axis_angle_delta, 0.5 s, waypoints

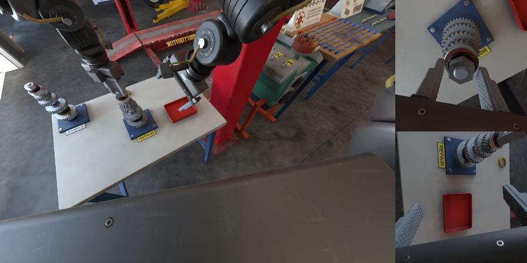R 446 14 312, 31 54 -78, 68 45 58, 110. L 570 229 238, 0 0 -100, -45 -89 0, 44. Base. Camera 116 -12 614, 49 -9 -86, -17 -98 0

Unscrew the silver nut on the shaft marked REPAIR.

right position: 2.3 4.0 -3.2; rotation: 0.80 0.20 -0.56 21.9
left position: 0.0 0.0 0.0; rotation: 0.00 0.00 -1.00 62.5
base: 0.0 0.0 0.0
